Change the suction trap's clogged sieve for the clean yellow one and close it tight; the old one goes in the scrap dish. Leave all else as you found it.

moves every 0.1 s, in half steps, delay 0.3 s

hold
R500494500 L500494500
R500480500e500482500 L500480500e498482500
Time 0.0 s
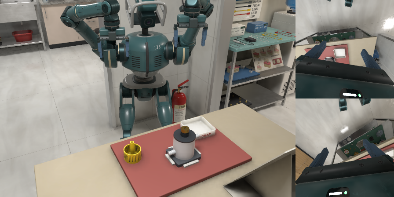C530 R455600523500600500600500510110e399563568 L541585512500600500600500510110e566556577

R500464500e500464500 L500464500e500464500
R500456500e500454500 L500456500e502454500
R500462500e498458500 L500462500e504456501
R500474500e498470500 L500474500e502468500
hold
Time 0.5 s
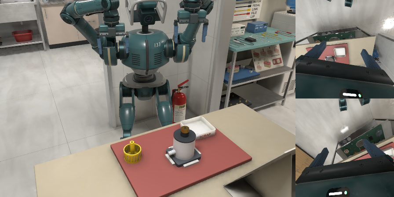C530 R455594523500600500600500510110e399559568 L541579512500600500600500510110e565552577

hold
hold
hold
hold
B503498500
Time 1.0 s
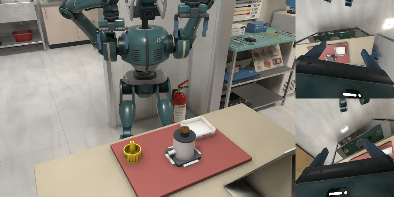C530 R455590523500600500600500510110e399553568 L541575512500600500599500510110e566546577

B509493500
B518487500
B526481500
B533476500
B538472500
B542469500
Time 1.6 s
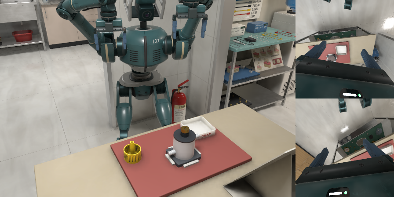C530 R452590517499600500600501510110e397553564 L538574507500600500600500510110e564546573

B546466500
B548465500
B549464500
B549464499
B548466499
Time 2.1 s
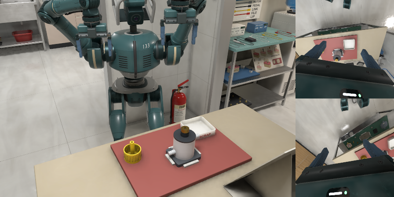C530 R438590494500600500600500510110e383553542 L524574483500600500599500510110e550546551

B544468500
B539472500
B534475500
B527480500
B520485500
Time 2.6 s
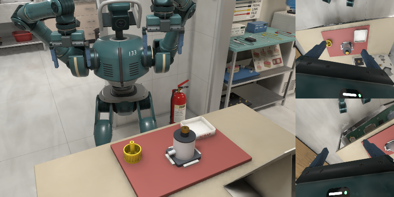C530 R422590466500600500600500510110e367553515 L507575456500600500600500510110e534546524

B512491500
hold
hold
hold
hold
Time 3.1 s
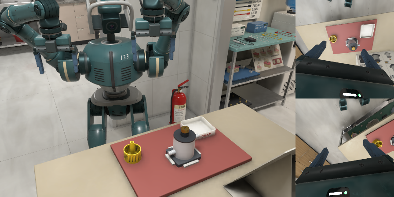C530 R414590454500600501600500510110e358553501 L500575443500600500600500510110e525546509

hold
L513526487500498500460e521512489
L529552474500494500460e545528476
L542572463500492500460e557542466
L545580459500492500460e555544468
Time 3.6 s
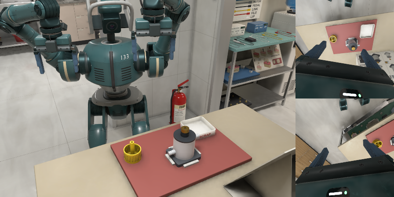C530 R414590455500600500600500510110e358553501 L500575444500600500600500510108e525546509

L545582457500494500460e549546468
L545582457500492500465e542546469
L545582457500492500500e533542475
L545582457500492500500e529546474
L545582457498492500500e527550473
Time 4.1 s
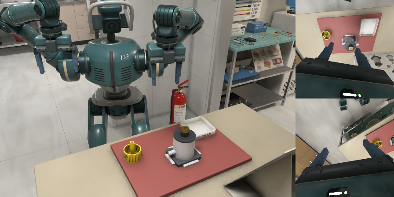C530 R414590455500600500600500510110e358553501 L511595434500600500599500516063e538556502

L545582459498492500500e522548474
L542572463500494500500e519548474
L534558469500494500500e516544477
L521536482
hold
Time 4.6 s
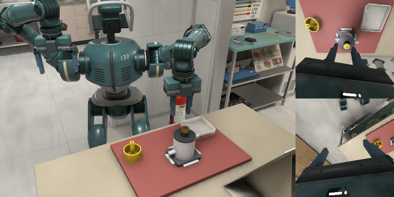C530 R414590455500600500600500510110e358553501 L524617423500600500597500524042e546569494

L500500500
hold
L500504500
L498516501500508500500
L497530503500514500500
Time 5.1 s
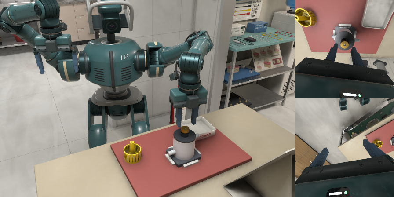C530 R414590455500600500600500510110e358553501 L527623419500600500597500526042e548575491

L498532501500514500500
L498524500500510502500
L498512500498506501500
hold
hold
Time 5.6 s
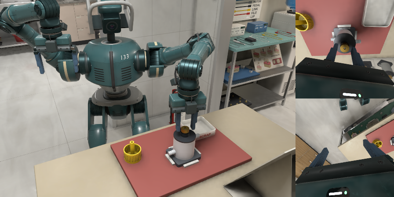C530 R414590455500600500600500510110e358553501 L527629420500600500598500518042e549577491

L500498500500500500460
L500500500500500500460
L500500500500500500460
hold
hold
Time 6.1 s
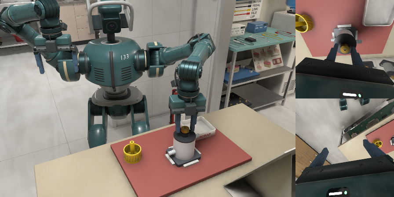C530 R414590455500600500600500510110e358553501 L527630420500600499599500516036e550578491

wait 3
L500500500502450500500
L500500500502400500500
L500500500500382500500
L498500500500378500500
L498500500500378500500e500502500
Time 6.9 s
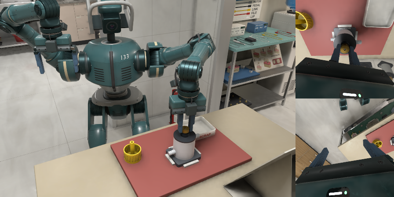C530 R414590455500600500600500510110e358553501 L527630420500600500596500529026e550577491

L498500500500380500500
L498500500500378502500
L498500500500378502500e502504499
L498500500500378502500
L498500500500378502500e502504499
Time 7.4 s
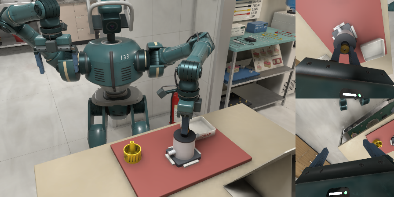C530 R414590455499600500600500510110e358553501 L527630420500600500516500599025e549576491

L498500500500378502500
L498500500500380502500
L498500500500380502500e502502499
L499500498500378502500
L499500498500380502500e504504501
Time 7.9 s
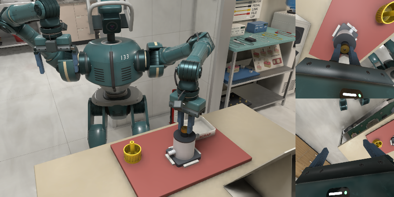C530 R414590455500600500600500510110e358553501 L527630420500600500417500557025e549576491

L499500498500380502500
L498500500500378502500e503502503
L500500500498378501500
L500500498498378501500
L500500498500378502500e504506499
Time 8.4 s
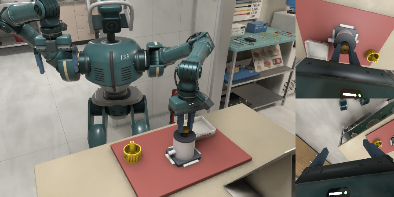C530 R414590455500600500600500510110e358553501 L527630420501600500413501450025e549576491

L500500498500380502500
L500500500498378501500
L500500500500380500500
L500500500500388500500
L500500500500430500500
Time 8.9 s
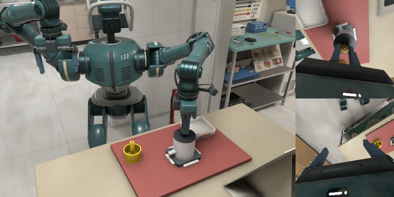C530 R414590455500600500600500510110e358553501 L527630420500600500508500400025e549576491

L500500500500474500500
hold
hold
L500500500500550500512
L500500500500600500500
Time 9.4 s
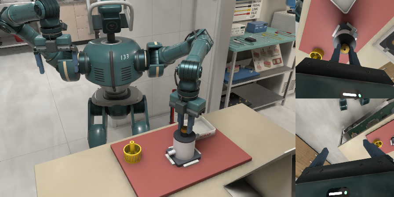C530 R414590455500600500600500510110e358553501 L527630420500600500575500433025e548574492

L500500500500620500500
L500500500500622500500
L500500500498622500500
L500500500498620500500e506510499
L500502500500620498500
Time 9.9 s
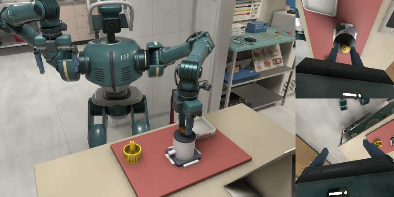C530 R414590455500600500600500510110e358553501 L527630420500600500526500403037e549576491

L498500500500620498500
L500500500500622500500
L502500500500620500500
L500500498498620500500e504508499
L500502500500622500500
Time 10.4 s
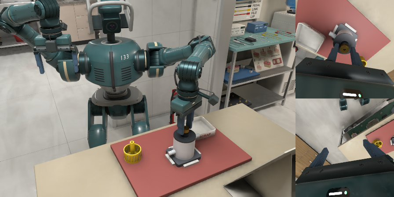C530 R414590455500600500600500510110e358553501 L527630420500600500424500435037e551580490

L500500500500622500500
L500500500500620500500
L500500500498622500500
L500500500500620500500e502506499
L500502500500620500500
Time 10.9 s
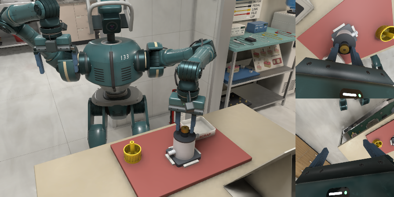C530 R414590455500600500600500510110e358553501 L527630420500600500408500540037e552583489

L500502500500620500500
L500502500500622500500
L500500500498622500500
L500500500498622500500e502504500
L500500500500620498500
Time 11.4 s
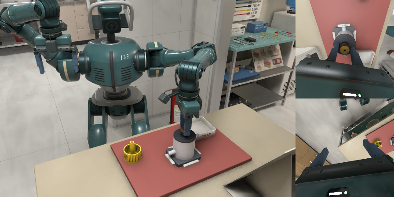C530 R414590455500600500600500510110e358553501 L527630420500600500496500600037e553586489

L500498500500620498500
L500500500500610500463
L502500500500570500500
L500500500500520500500
L500500500500458500500
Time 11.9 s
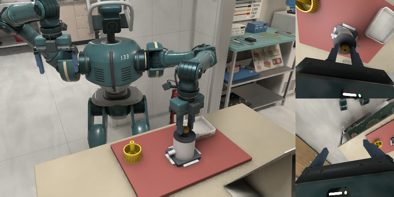C530 R414590455500600500600500510110e358553501 L527630420500600500589500547037e554588488

L500500500500406500500e499488504
L500500500500384500500
L500500500500380500500
L500500500500378500500
L500500500500378502500
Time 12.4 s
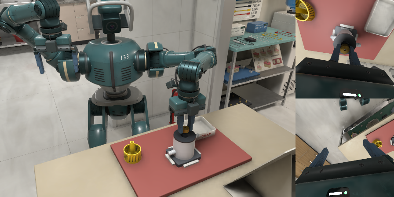C530 R414590455500600500600500510110e358553501 L527630420500600500587500550027e554588488

L500500500500380502500e498488501
L500500500500378502500
L500500500500378500500
L500500500500380500500
L500500500502378500500e493486503
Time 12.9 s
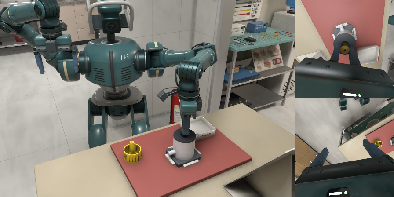C530 R414590455500600500600500510110e358553501 L527630420500600500493500600027e554586489

L500500500501378502500
L500500500500380502500
L500500500500378500500
L500500500500378500500
L500500500500380502500e493484503
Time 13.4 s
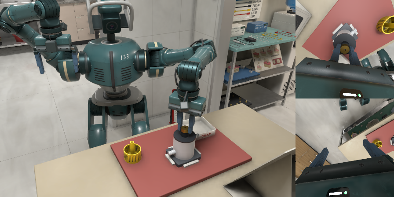C530 R414590455500600500600500510110e358553501 L527630420500600500407500537027e553583490

L500500500500378502500
L500500500500380502500
L500500500500378502500
L500500500500378502500
L500500500500378502500
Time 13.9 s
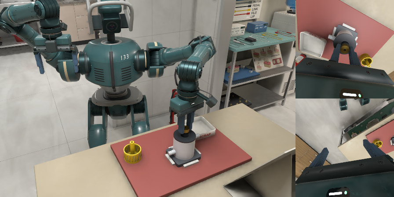C530 R414590455500600500600500509110e358553501 L527630420500600500426500433027e551580491

L500500500500380502500e489480504
L500500500500380500500
L500500500500388500500
L500500500500430500500
L500500500500472500500
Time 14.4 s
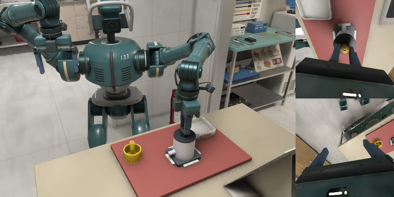C530 R414590455500600500600500510110e358553501 L527630420500600500529500404027e549576491

hold
hold
L500500500500550500510
L500500500500600500500
L500500500500622500500
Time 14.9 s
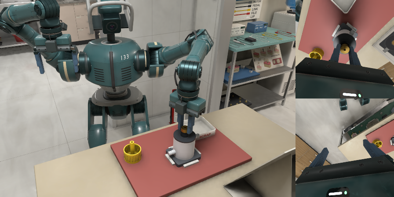C530 R414590455500600500600500510110e358553501 L527630420500600500575500434027e548574492

L500500500500622500500
L500500500500620500500
L500500500500620498500e505510497
L500500500500622498500
L498500500500622500500
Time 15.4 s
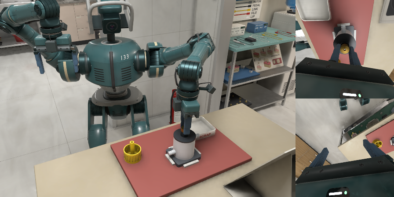C530 R414590455500600500600500510110e358553501 L527630420500600500503500400031e550578491

L500500500500620500500
L500500498498622500500e504508499
L500500500500622500500
L500500500500622500500
L502502500500620500500
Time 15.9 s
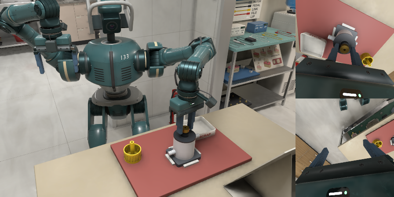C530 R414590455500600500600500510110e358553501 L527630420500600500412500453037e552581490

L500500500498620500500
L500500500500620500500
L500500500500620500500e500504498
L500502500500622500500
L498500500498622500500
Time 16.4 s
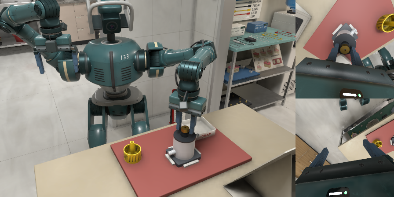C530 R414590455500600500600500510110e358553501 L527630420500600500420500560037e553584489

L500500500498622500500
L500500500500620498500
L500500500500620498500
L500500500500620500500e500504498
L502500500500620500500
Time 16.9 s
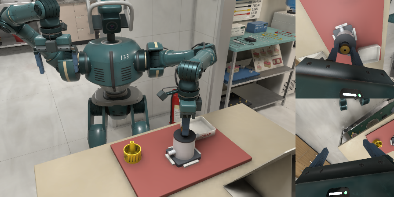C530 R414590455500600500600500510110e358553501 L527630419500600499520501598037e554587489

L500500500500610500463
L500500500500570500500
L500500500500520500500
L500500500500456500500
L500500500500406500500
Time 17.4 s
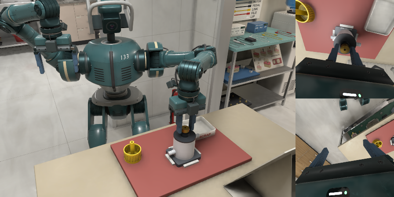C530 R414590455500600500600500510110e358553501 L527630420500600500596500528031e554589488

L500500500500384500500e497486503
L500500500500378500500
L500500500500380500500
L500500500500378500500
L500500500500378500500
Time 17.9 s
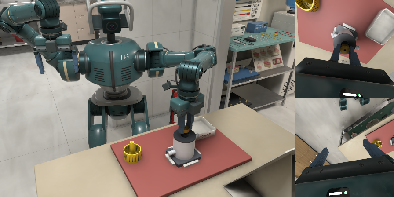C530 R414590455500600500600500509110e358553501 L527630420500600500574500567027e554588488

L498500500500378502500e497486503
L498500500500378502500
L500500500500380502500
L500500500500378502500
L500500500502378500500
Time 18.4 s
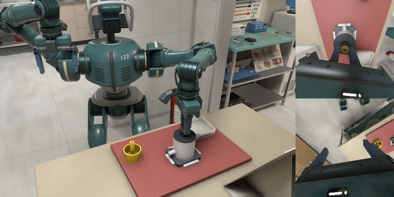C530 R414590455500600500600500510110e358553501 L527630420500600500471500596027e553585489

L500500500502378500500
L500500500500378502500e495484503
L500500500500380502500
L500500500500380502500
L500500500500378502500
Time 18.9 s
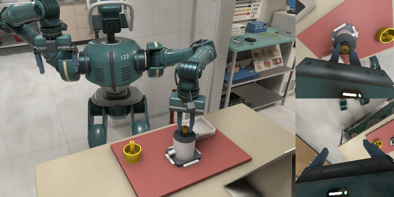C530 R414590455500600500600500510110e358553501 L527630420500600500401500515027e552583490

L500500500500378502500
L500500498500378502500e491482502
L500500500500380502500
L500500500500380502500
L500500500500378502500
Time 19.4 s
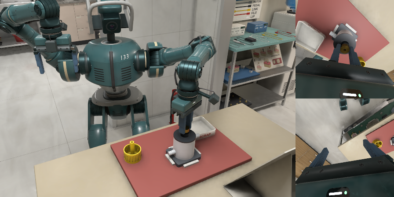C530 R414590455500600500600500510110e358553501 L527630420500600500444500417027e551580491

L500498500500378500500
L500498500500388500500
L500498500500430500500
L500500500500474500500
hold
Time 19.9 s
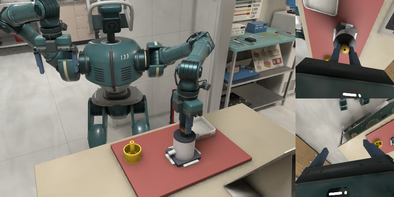C530 R414590455500600500600500510110e358553501 L527630420500600500550500413027e549575491

hold
L500500500500550500510e500502500
L500500500500600500500
L500500500500618500500
L500500500500620500500
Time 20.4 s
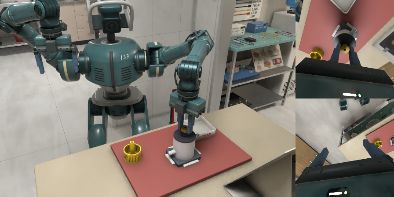C530 R414590455500600500600500510110e358553501 L527630420500600500574500433027e548575492

L500500500500622500500
L500500500500620500500
L500500498498620500500e505508497
L500500500499622498500
L500500500499622498500
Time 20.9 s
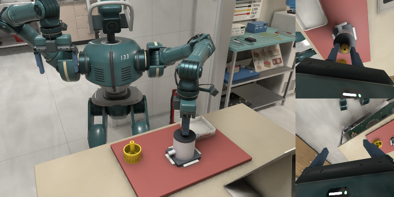C530 R414590455500600500600500510110e358553501 L527630420500600500481500402037e550578491

L500502500500620500500
L500500500500620500500
L502500500500620500500
L500500500500622500500e502506500
L500502500500622500500
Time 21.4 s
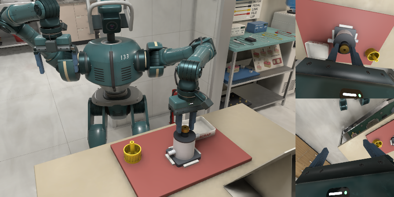C530 R414590455500600500600500510110e358553501 L527630419500600500403500475037e552582490

L498500500498622500500
L500500500498620500500
L500500500500620498500
L500500500500620498500
L500500500500620500500e500504498
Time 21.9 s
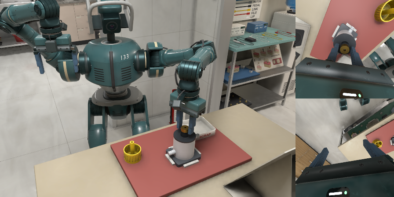C530 R414590455500600500600500510110e358553501 L527630420499600500436500577037e553585489

L500500500500622500500
L500500500500622500500
L500500500500620500500
L500500500500618500500
L500500500498610500463
